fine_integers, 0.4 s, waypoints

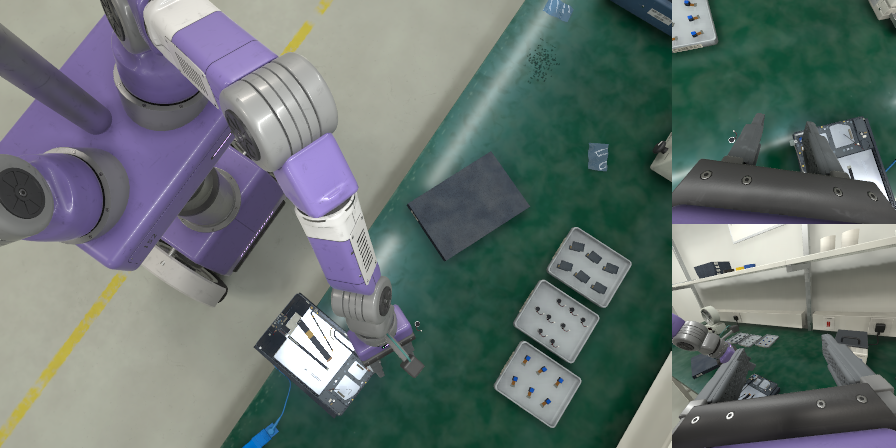R 463 -340 295, 86 50 -9, 50 -86 4, 94. L 616 -49 70, 51 -25 -82, -45 -89 -1, 50. Camera 470 -9 932, -9 12 -99, 82 57 0
46312,-34022,29494,-20199,-5833,-18694,9400,61567,-4874,7033,28027,-6651,8799,5025

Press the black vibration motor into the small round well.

46318,-34040,29445,-20209,-5827,-18690,9400,62863,2079,5533,26686,-9223,8388,5025
